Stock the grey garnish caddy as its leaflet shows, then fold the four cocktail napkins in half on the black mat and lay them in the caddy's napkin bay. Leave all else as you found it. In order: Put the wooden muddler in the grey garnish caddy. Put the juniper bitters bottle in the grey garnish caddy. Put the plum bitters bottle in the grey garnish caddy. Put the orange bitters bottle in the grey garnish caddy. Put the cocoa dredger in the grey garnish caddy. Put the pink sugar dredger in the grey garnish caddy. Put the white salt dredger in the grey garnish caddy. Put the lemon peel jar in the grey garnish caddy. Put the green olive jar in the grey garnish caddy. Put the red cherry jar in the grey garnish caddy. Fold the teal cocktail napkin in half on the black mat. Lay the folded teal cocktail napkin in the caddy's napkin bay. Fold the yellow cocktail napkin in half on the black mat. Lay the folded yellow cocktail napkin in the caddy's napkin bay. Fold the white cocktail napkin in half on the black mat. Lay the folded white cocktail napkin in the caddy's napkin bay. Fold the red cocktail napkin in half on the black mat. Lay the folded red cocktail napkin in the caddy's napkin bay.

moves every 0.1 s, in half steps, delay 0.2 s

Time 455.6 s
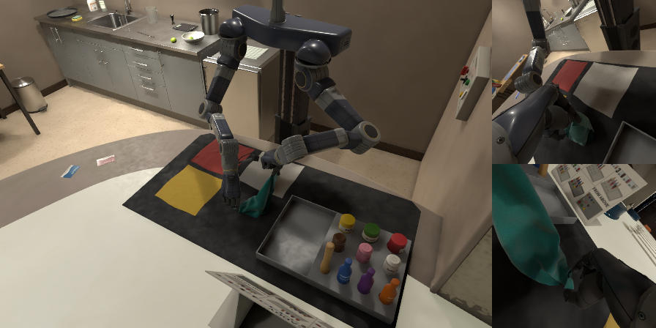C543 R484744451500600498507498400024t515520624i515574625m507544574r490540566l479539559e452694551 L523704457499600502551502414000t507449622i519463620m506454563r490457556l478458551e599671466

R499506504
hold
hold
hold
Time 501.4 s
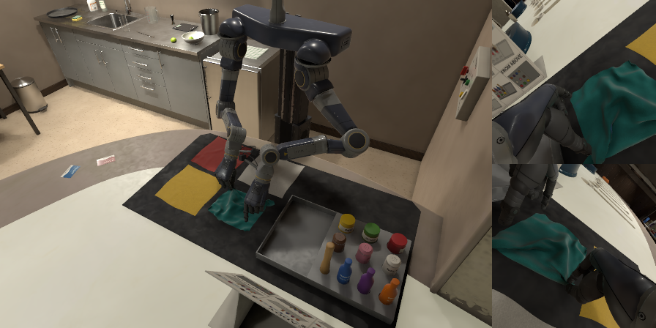C543 R475745475504600496451498413000t514531624i518545624m506545563r490543556l478542551e466708576 L502738441503599514548486586072t515512623i515394623m506456574r490460566l479461559e592677465

L502520502e498504500
L502514502
L502508502
hold
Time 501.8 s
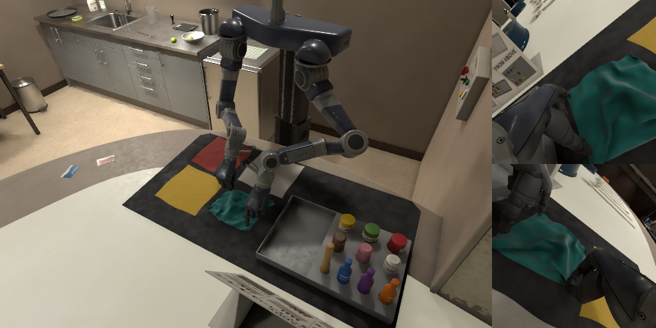C543 R475745475504600496451498413000t514531624i518545624m506545563r490543556l478542551e466709576 L502743440503599514548486586072t515512623i515394623m506456574r490460566l479461559e592679466

hold
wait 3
L500500502
hold
hold
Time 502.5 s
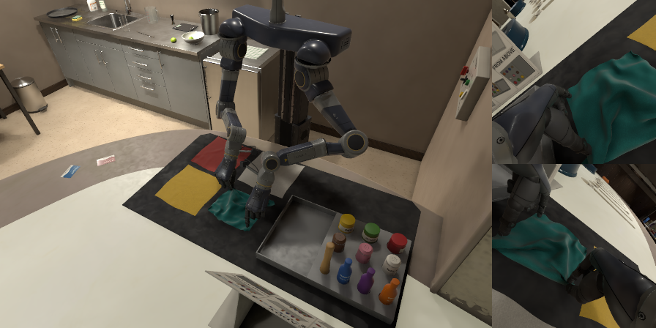C543 R475745475504600496451498413000t514531624i518545624m506545563r490543556l478542551e466709576 L502744440503599514548486586072t515512623i515394623m506456574r490460566l479461559e592679466

L499500504
hold
L500500500
L500500498
L501500494
